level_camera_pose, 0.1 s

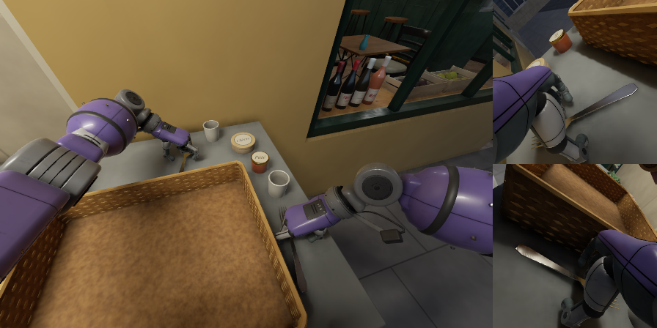R 118 451 182, -5 100 0, -99 -5 -9, 38, tips 15 10 114, 15 84 115, 6 44 75, -10 40 66. L -214 451 462, 4 100 0, -100 4 -2, 38, tips 15 -10 114, 15 -83 115, 6 -44 75, -10 -40 66. Base. Head 6 46. Camera 465, 0 72 70, 100 0 0
R529613296495600500401495491038t500500500i500500500m500500500r500500500 L446613366504600500400504498038t500500500i500500500m500500500r500500500 B500500500 E500500

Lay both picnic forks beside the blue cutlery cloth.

R528613296495600500401495491029t501508492i501492492 L448613366505600500400505501028t501492492i501508492 E501500
